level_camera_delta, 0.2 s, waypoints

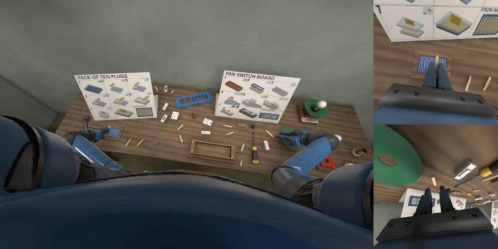R 556 800 317, -35 81 47, -80 0 -60, 22. L -483 793 348, 12 82 56, 98 0 -20, 8. Base. Camera 870, 0 90 44, 100 0 0

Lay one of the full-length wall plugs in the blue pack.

R500500500 L466509496500496501499
